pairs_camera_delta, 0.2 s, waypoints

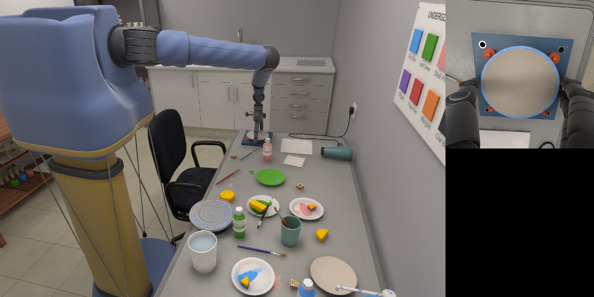R 237 -97 1898, 3 88 48, 25 -47 85, 152, tips 0 -91 177, 15 90 178, -15 90 178. Base. Camera 1605, -4 -88 -48

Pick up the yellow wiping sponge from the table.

position x=-1 y=-1 z=-1 grip=-1 thumb thumb_x=+0 thumb_y=+0 thumb_z=+0 index index_x=+0 index_y=+0 index_z=+0 middle middle_x=+0 middle_y=+0 middle_z=+0 | base forward=+0 left=+0 turn_left=+0.0
